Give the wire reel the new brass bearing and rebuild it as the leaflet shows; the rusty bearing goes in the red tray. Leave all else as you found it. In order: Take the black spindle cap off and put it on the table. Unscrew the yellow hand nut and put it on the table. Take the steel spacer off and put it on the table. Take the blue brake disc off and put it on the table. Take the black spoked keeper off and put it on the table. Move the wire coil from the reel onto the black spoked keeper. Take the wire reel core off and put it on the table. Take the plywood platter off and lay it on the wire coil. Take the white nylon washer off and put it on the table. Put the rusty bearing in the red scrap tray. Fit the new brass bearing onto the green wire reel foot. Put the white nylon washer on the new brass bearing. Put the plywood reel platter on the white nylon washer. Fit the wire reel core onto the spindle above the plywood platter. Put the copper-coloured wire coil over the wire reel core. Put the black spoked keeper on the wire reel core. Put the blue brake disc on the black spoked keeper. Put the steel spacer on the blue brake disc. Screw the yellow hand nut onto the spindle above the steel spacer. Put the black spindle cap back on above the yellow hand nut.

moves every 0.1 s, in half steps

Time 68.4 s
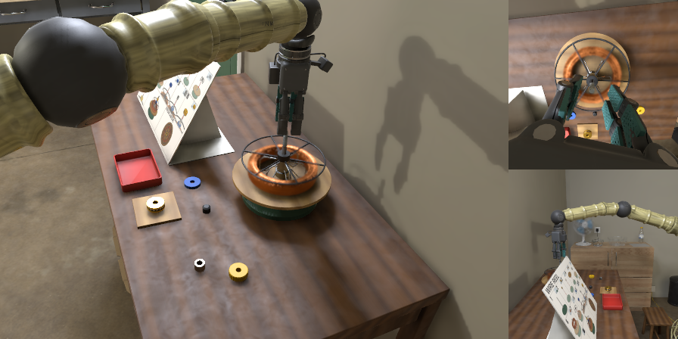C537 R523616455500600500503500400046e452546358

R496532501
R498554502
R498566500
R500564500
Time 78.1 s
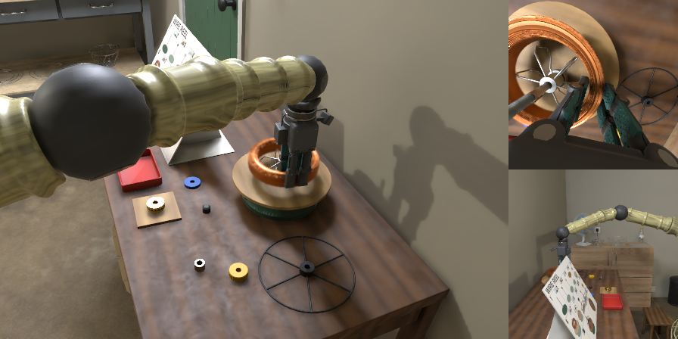C537 R527638439500600499526499403026e461551343

R498392500
R498394500
R499400492
R503408478e496466473
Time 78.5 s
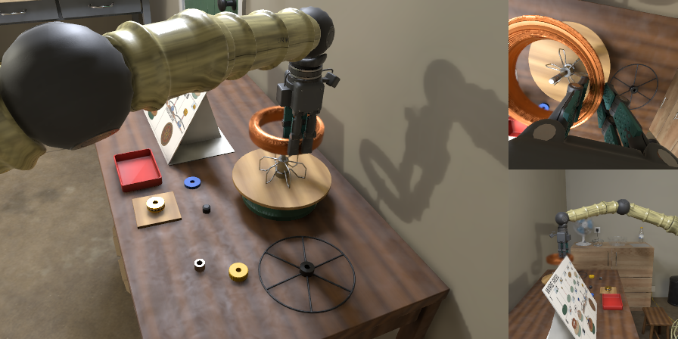C537 R527615438500600499526499404026e458541341

R510434443
R515466411502498500500
R517492395
R517506395
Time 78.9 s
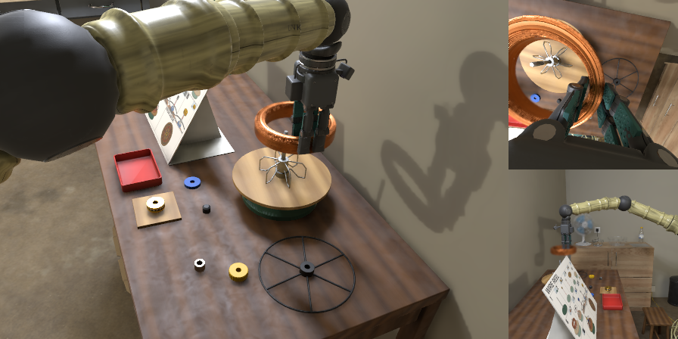C537 R530607421501600499527499404026e460534325

R515520399
R514530403e514512407
R516542407
R515552411
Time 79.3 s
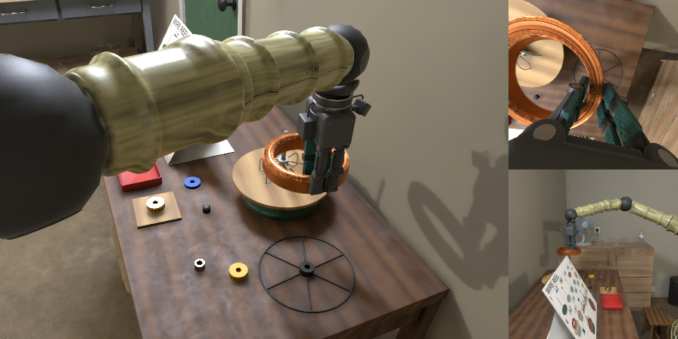C537 R534615399501600499527499404026e463536305

R514564421502498502500
R510572433
R508582445e511540451
R505590454
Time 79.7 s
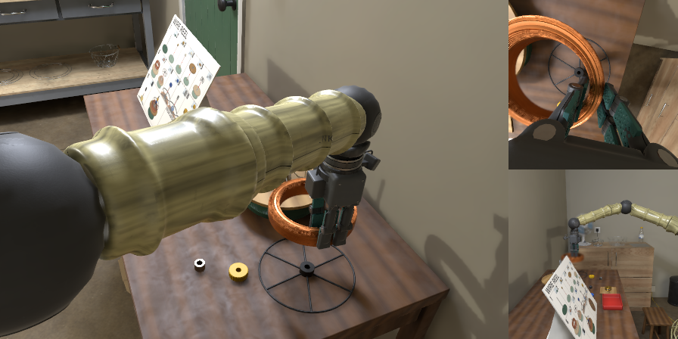C537 R537632384500600499528499404026e465543293

R503596464
R501594478
R500586488
R499572496e510538499
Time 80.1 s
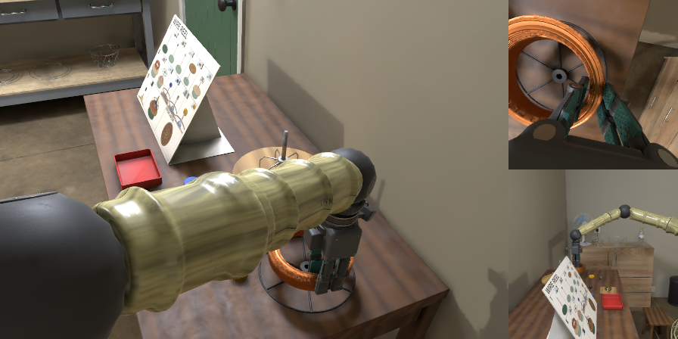C537 R538654378500600499528499404026e468551292

R498546500
R498526502504500499519
hold
R496502499500500500500
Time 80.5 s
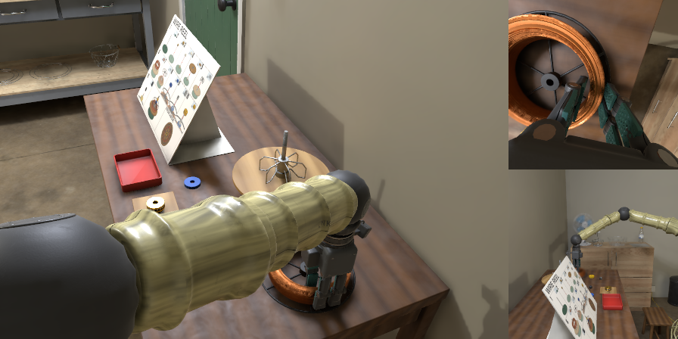C537 R538661378500600500528500404040e469555292

hold
hold
hold
hold
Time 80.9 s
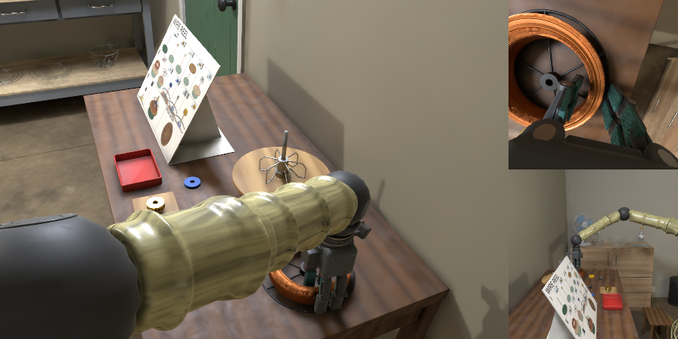C537 R538662378500600500528500404045e469555292

hold
R500480500
R498456502
R495430507
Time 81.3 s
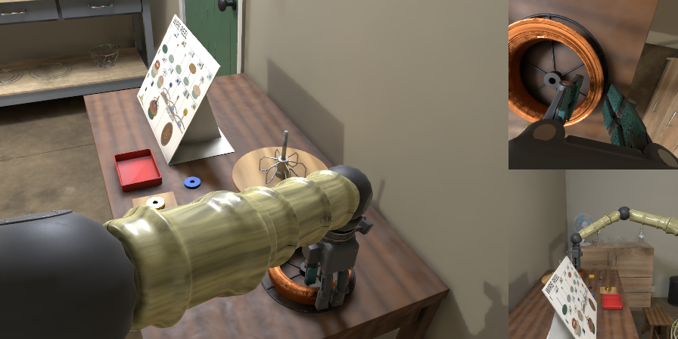C537 R538657378500600500528500404045e468553291

R494414515
R493408533
R490414551500500500503e492470527
R486424565e494476540
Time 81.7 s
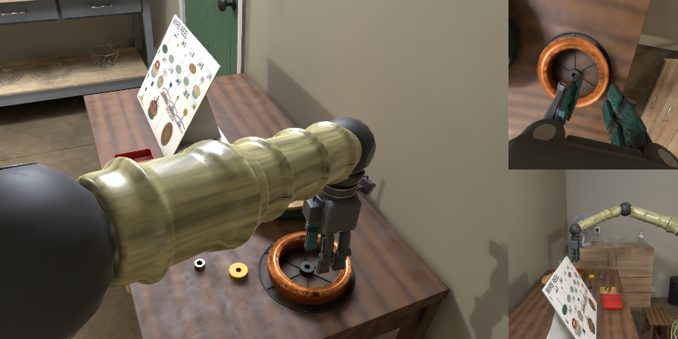C537 R537638385500600500528500404045e466545294

R485432573
R482438578
R482446584
R481452588
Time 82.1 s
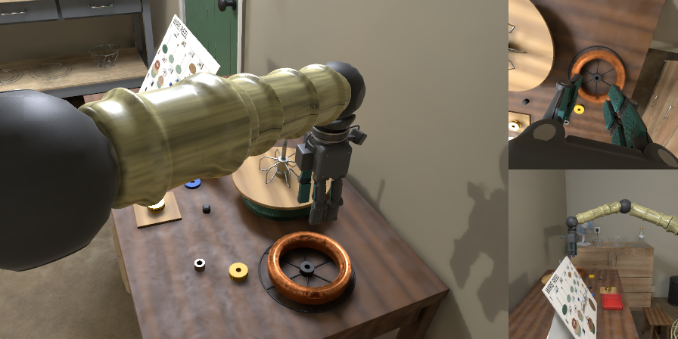C537 R533625401500600500528500404048e464539307

R481458590500502500500
R480462592e491498577
R480466594
R480472594
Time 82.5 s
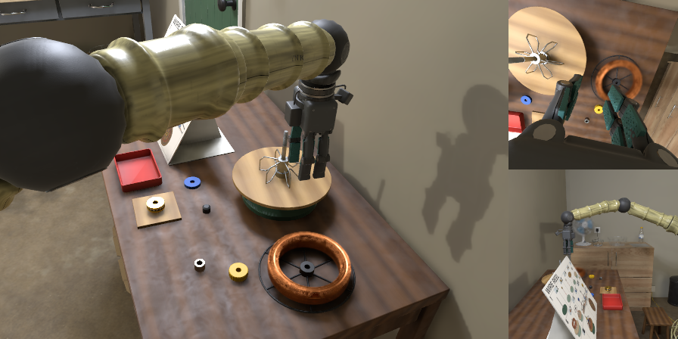C537 R529616422500600500527500404048e461538325

R479474598
R479480598
R479484598
R480496592
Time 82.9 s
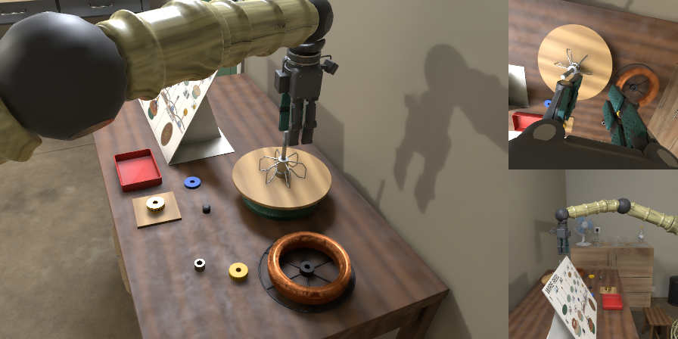C537 R525612443500600499527500404048e456541346

R482506582502502500500
R488518553
R495522523
R499514504500500498500
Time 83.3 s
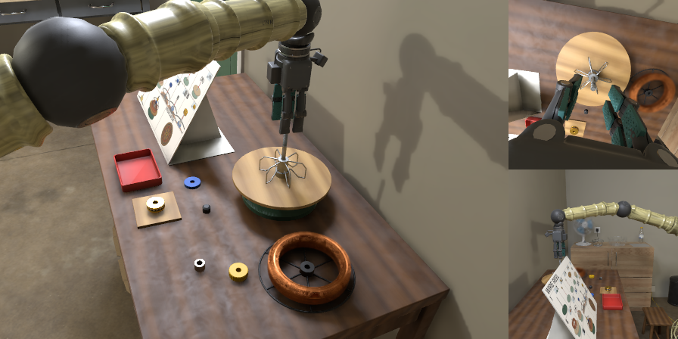C537 R522615456499600500526500403048e453546358

hold
hold
hold
hold
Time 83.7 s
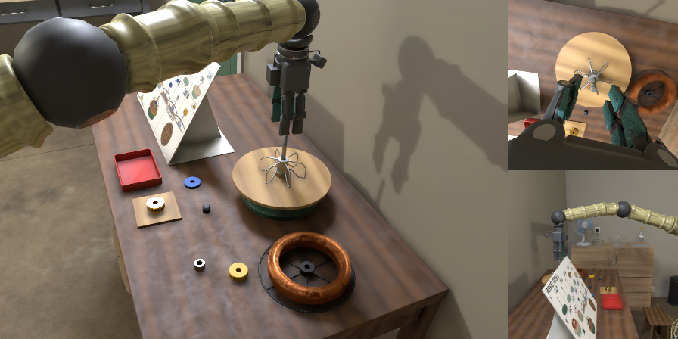C537 R522615456500600500526500404048e453546358

hold
R500518500
R500540500500498500500e510522498
R500564500e514532498
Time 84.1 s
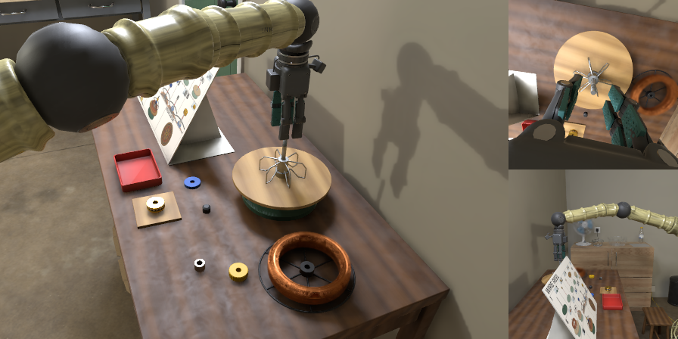C537 R522620456500600500527500404048e454549358

R502578500
R500578500
R498568502
R498548502
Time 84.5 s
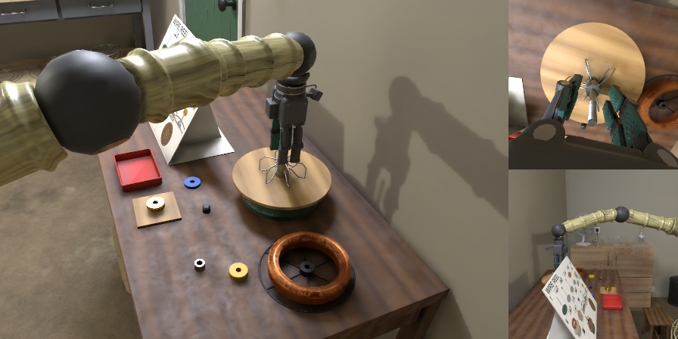C537 R522636456500600500527500404048e456556358

R498528500
R498510500
R498502500
hold
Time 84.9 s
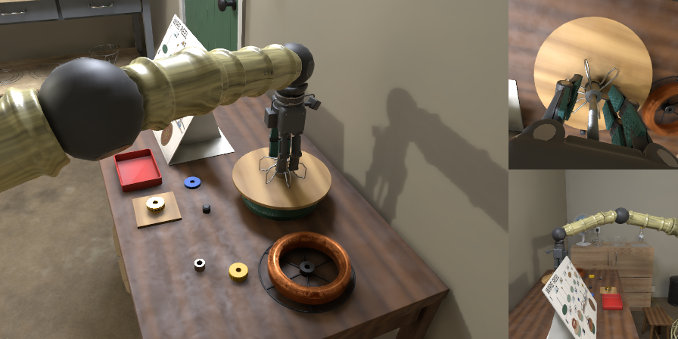C537 R522640456500600500527500404048e456557359

R500498500500500500470
hold
hold
hold
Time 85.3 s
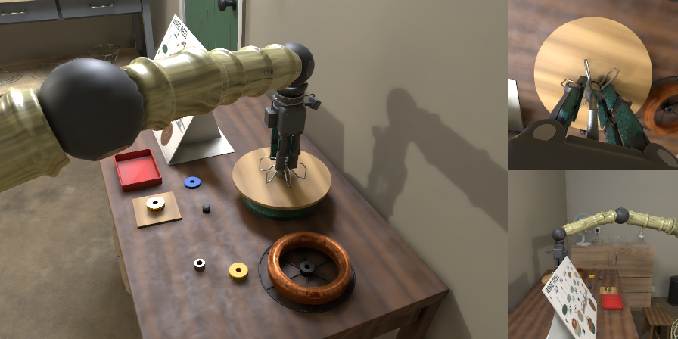C537 R522640456500600500527500404031e456557359

hold
hold
R498480500
R498458500
R498430500
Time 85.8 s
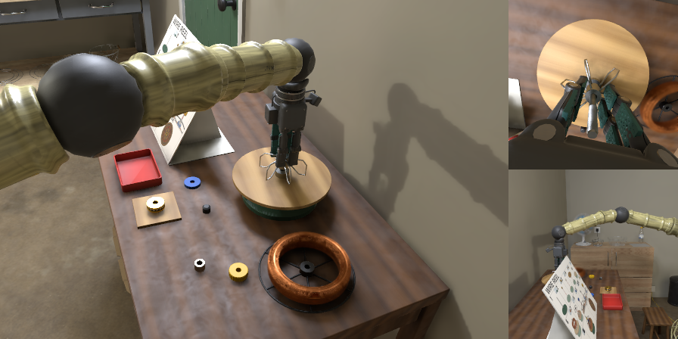C537 R522637455500600500527500404031e455555358

R500410500e492468497
R498402500
R498404500
R498406500
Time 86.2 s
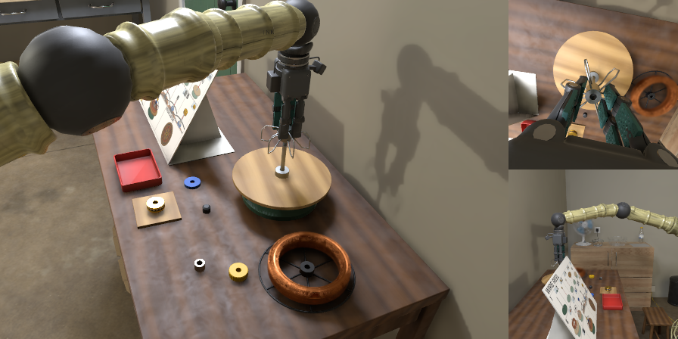C537 R522616455500600500527500404031e453547358

R493410495500502500500
R470434469500512500500
R446460443500522500500e512428407
R434486428500526502500
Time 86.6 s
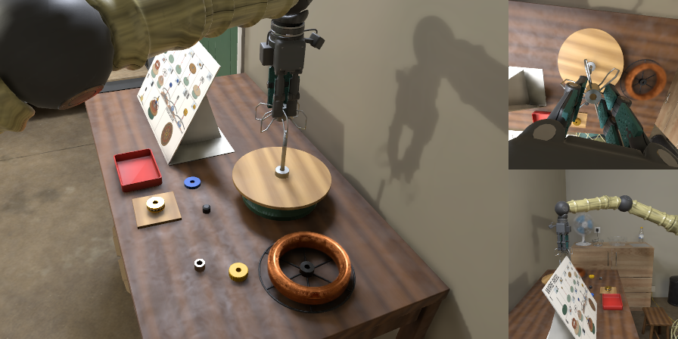C537 R516602449501600500518500402031e453534347

R432510427500528502500
R433530432500528502500
R435542434500526502500e506472418
R441554437500524502500e508486430
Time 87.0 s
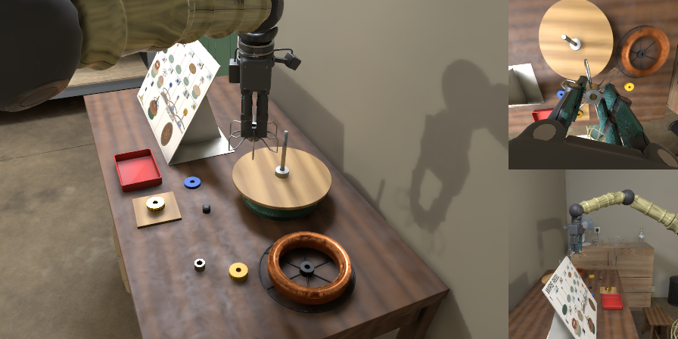C537 R502607434501600500498500400031e454524326

R446566443500522502500
R452576453500520502500
R459582460500516502500
R466588467500512502500
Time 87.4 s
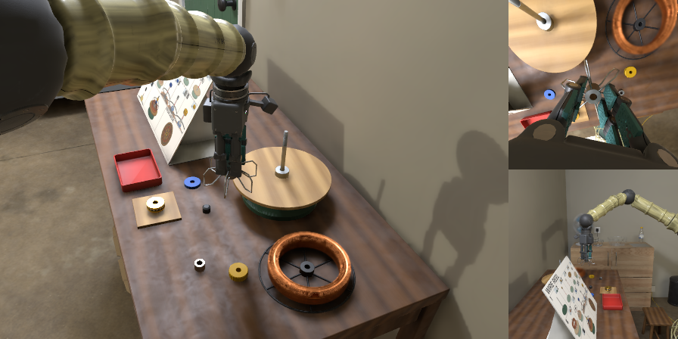C537 R492624422501600500483500401031e455523316

R474594472500510502500e515526492
R481596481500508500500e518534503
R486594488500506500500e516534513
R491584493e513532518
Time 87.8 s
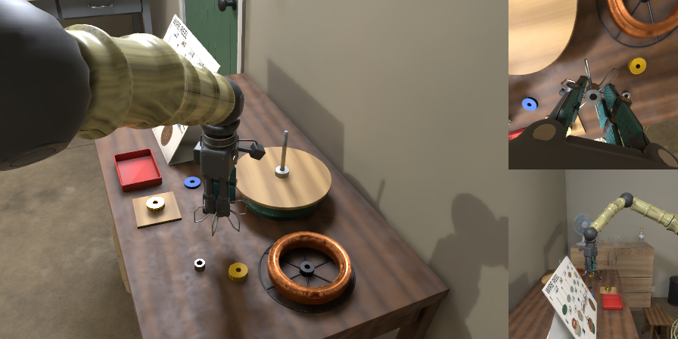C537 R487645418500600500477500403031e459529316

R496570497e512528518
R498544498e508520513
R498524500500500500517e505512507
R498508500
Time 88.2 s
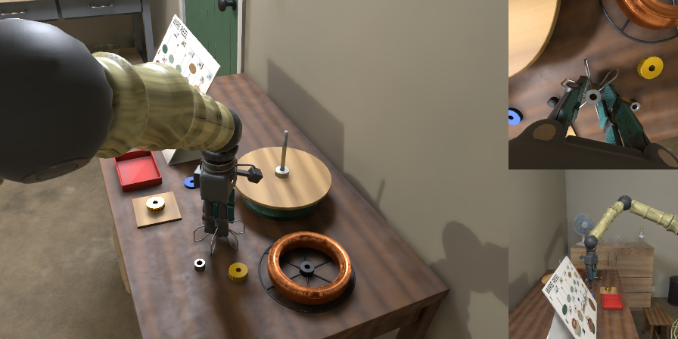C537 R487657417500600500476500403036e461534319

hold
hold
hold
hold
R498482502
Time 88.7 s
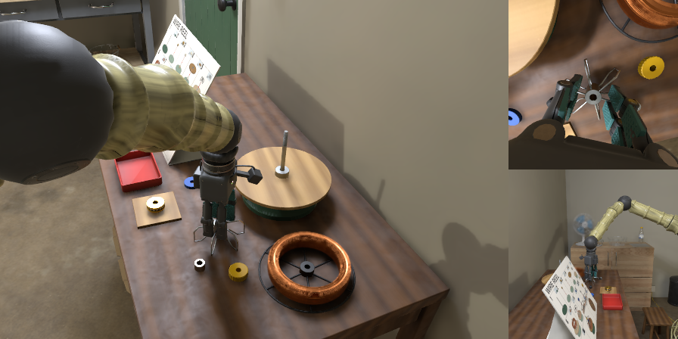C537 R487657417500600500476500403048e461534320

R500460502
R503432505499500496500
R508412511499500492504
R517408521496500487500e475456506
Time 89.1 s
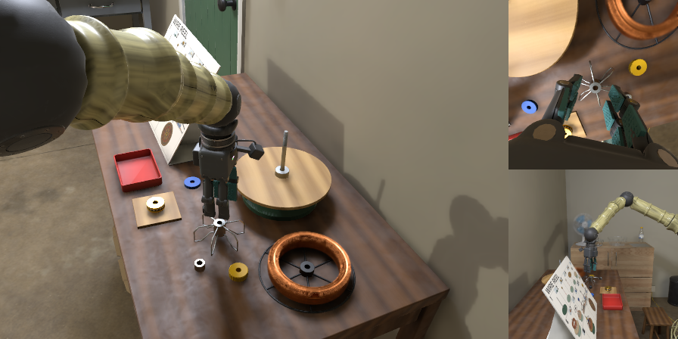C537 R488641419504600500476500403052e457527318

R526412530494500483500e472458524
R537420540493500477500e465454543
R542424545492500471500e461454557
R543432549491500468500e460462567
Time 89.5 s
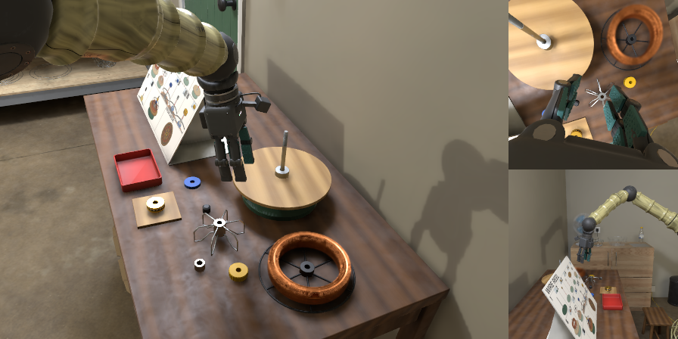C537 R497624428522597495476500403052e450517326

R547440551491500466500
R549452552491500466500
R547458553491500464500
R547464551491500464500e462492577
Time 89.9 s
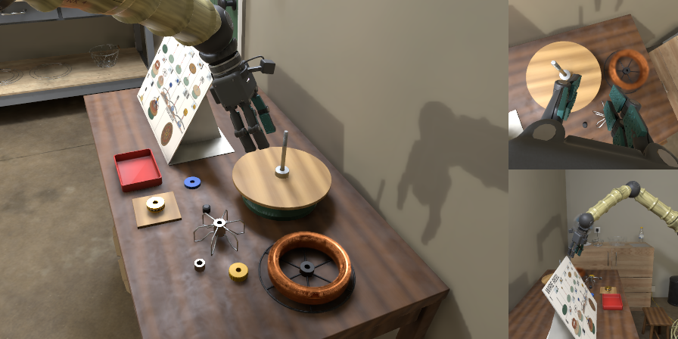C537 R508613439546588488476500403052e441512343

R547468551493500465500
R549476552493500467500
R549484554491498466500
R545496549491498466500
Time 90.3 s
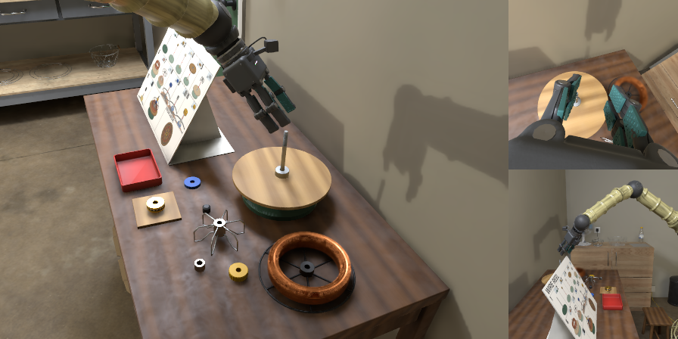C537 R518608450566574483476499403052e434514360

R538506544494500469500e478534569
R524518528497500479500
R513524510
R504516503499498496500
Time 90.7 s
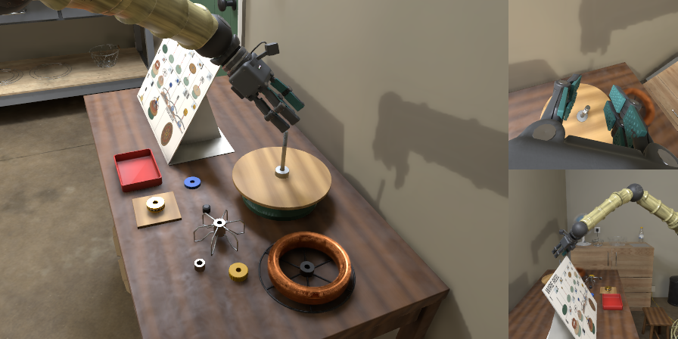C537 R523612455574565482476500403052e431520370

hold
hold
hold
hold
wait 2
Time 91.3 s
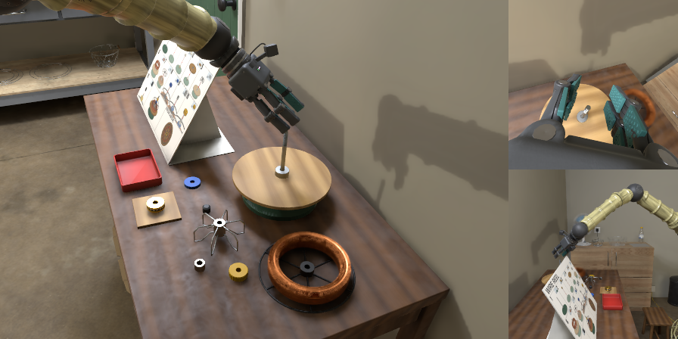C537 R523612456575564482477500403052e430520371

R500518498
R501538496
R500560498
R500574500e512538518
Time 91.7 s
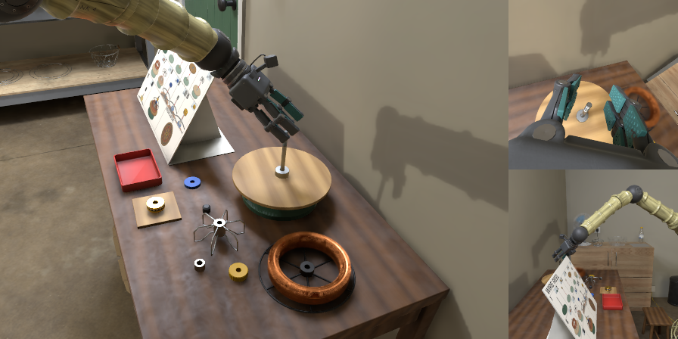C537 R523620455574564482477500403052e431523373

R498582500e515544518
R500582500
R498574502
R498564502
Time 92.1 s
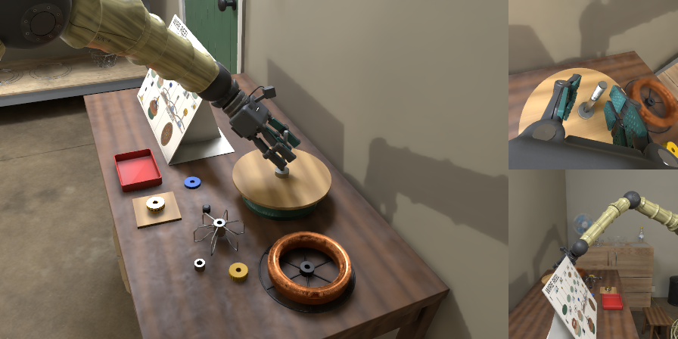C537 R523638455574564482477500403052e433533378

R498544500
R500526498
hold
hold
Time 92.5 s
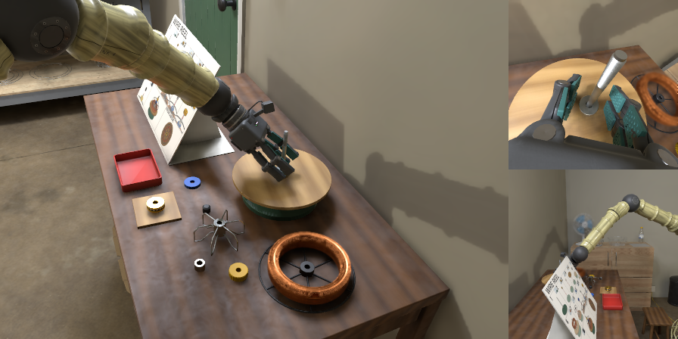C537 R523645455575564482477500403052e434537380

R498498502500500500468
hold
hold
hold
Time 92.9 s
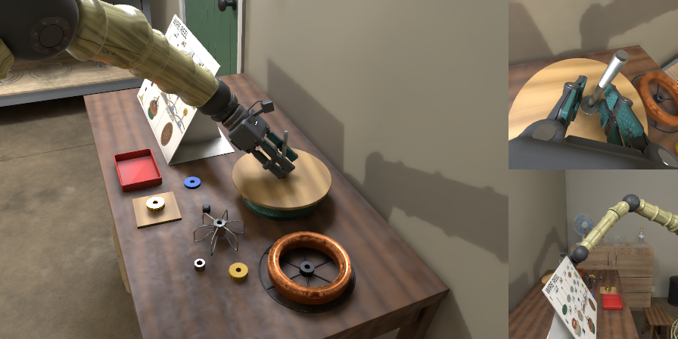C537 R523645455575564482477500403033e433537380

hold
hold
R500478500e504490488
R500452500e501476482
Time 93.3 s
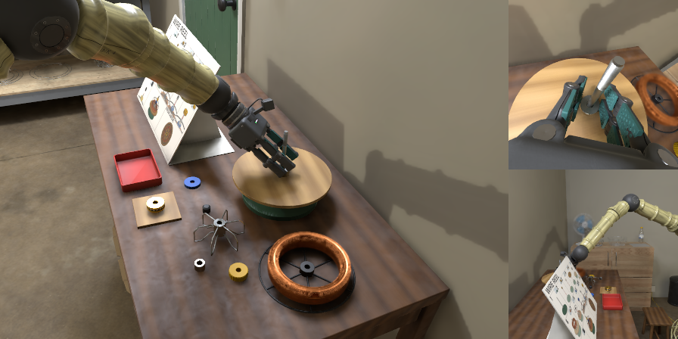C537 R523642455575564482477500403033e434536379

R500422498e495458477
R498404498e491450476
R498396500e488448474
R498398500e487452476
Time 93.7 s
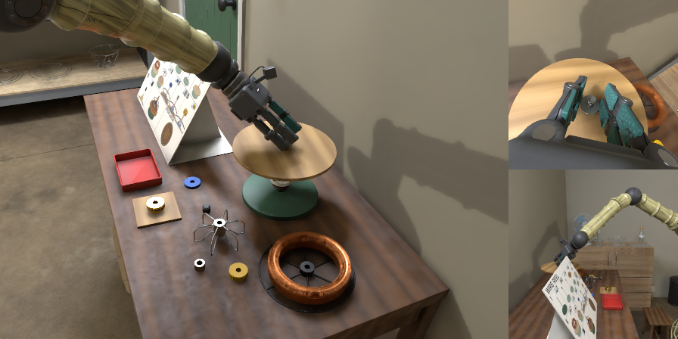C537 R523622455574564482477500403033e432526374

R500398498e487452476
R501400492e488452472
R506414460e495448455
R512436429e499444435
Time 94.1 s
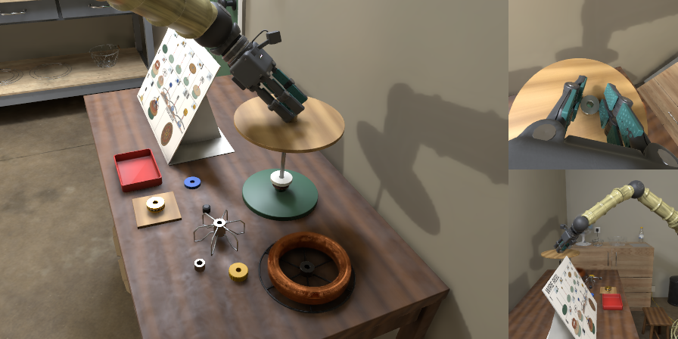C537 R524602449575564482477500403033e430515366

R518464406e507448426
R519488398e511458425
R517510397e512468429
R517524399e514478435
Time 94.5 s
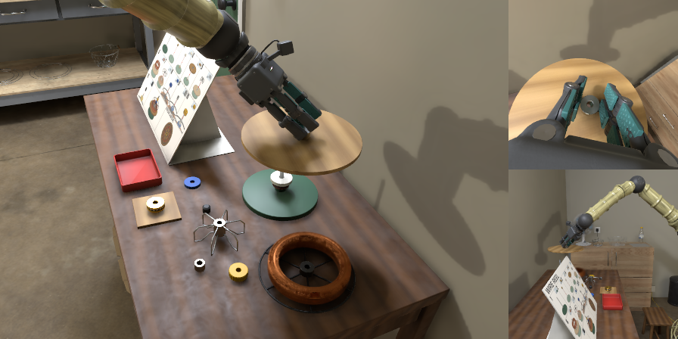C537 R529601427575564483477500403033e432505349

R516536403e517488442
R516546407e519496450
R515560413e520504460
R511570423e522512473
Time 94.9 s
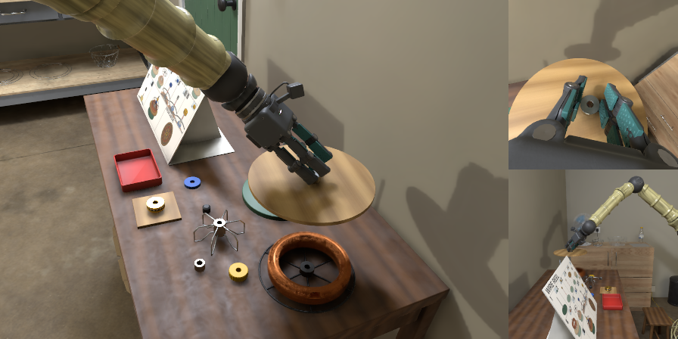C537 R532613407575564482477500403033e436504338

R510580435e525522483
R508586447e527530496
R506594458e529540506
R502598470e530546517
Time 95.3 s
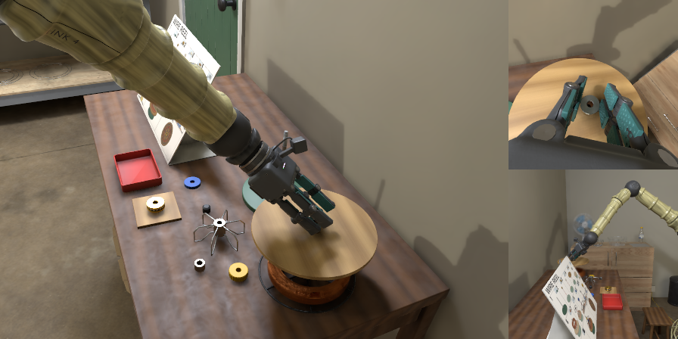C537 R535634396574564482477500403033e442510336

R501590482e527548522
R499576492e523544522
R498550498
R498526502500500500518
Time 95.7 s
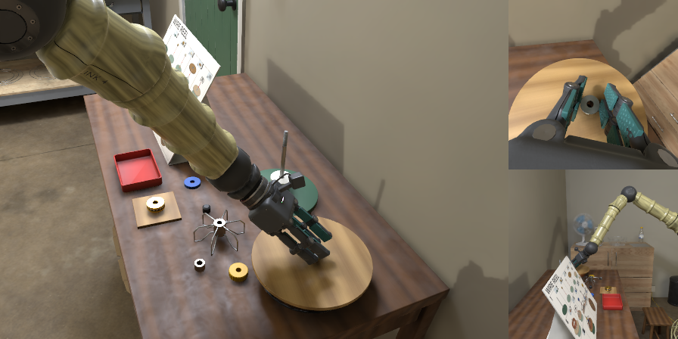C537 R535649394575564482476500403033e447519341

R496508501
hold
hold
hold
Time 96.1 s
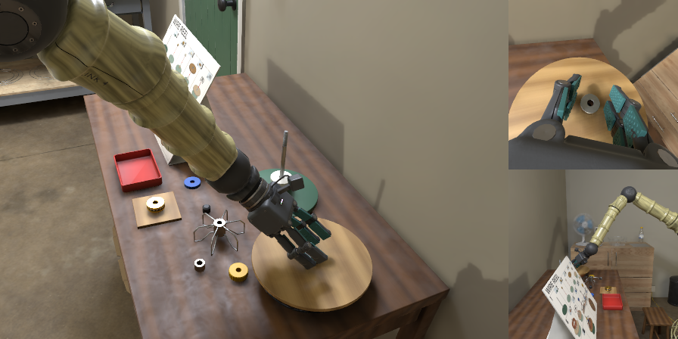C537 R535650394574564482476500403052e447520342

hold
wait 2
R500480500
R500458502
R494432513e483464481
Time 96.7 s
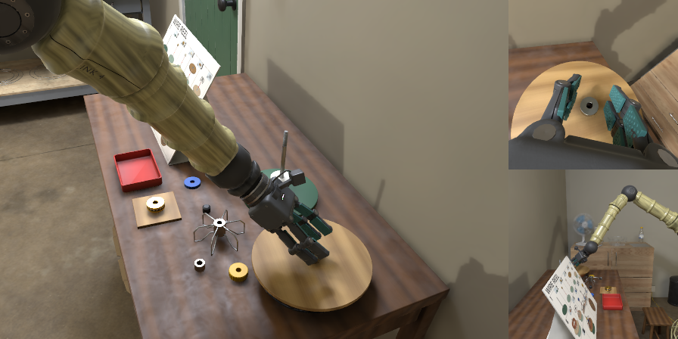C537 R535645394574564482477500403052e446517341

R492414525500500500518e476458482
R492410543e472462496
R490418557e474472510
R488430571e476480523
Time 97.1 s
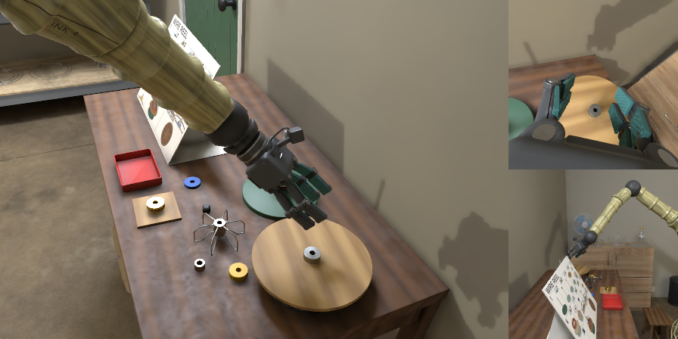C537 R533627403574564482477500403070e440509339

R487438577e479490533
R484446584e480498541
R483454586e481504546
R482460592e482510552
